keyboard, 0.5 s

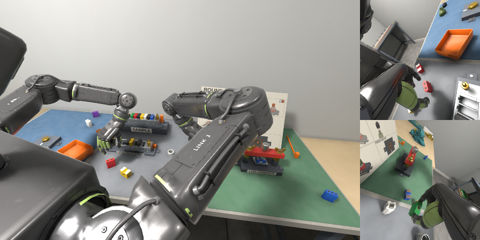R 88 465 521, 1 100 0, 94 -1 -34, 20, tips 15 22 125, 15 68 125, 6 45 63, -10 42 56, -22 42 51. L -283 494 562, 4 100 -3, 76 -1 65, 32, tips 15 -14 124, 15 -79 126, 6 -44 74, -10 -40 66, -22 -39 60. Base. Camera 1463, 1 52 85, 100 -2 0

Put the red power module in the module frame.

R> w1 x15 L> a9 f11 s22 i2 e8 j1 x1
